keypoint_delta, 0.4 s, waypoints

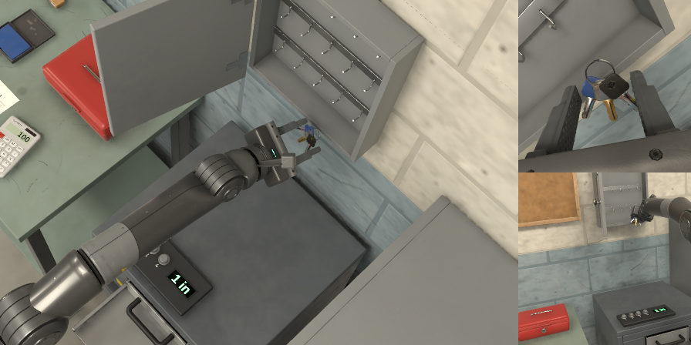R 199 1371 719, 76 31 57, 45 37 -81, 50. Camera 1804, 7 90 42, 100 -8 0

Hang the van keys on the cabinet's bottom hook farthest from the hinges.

R543477498508479495503473514
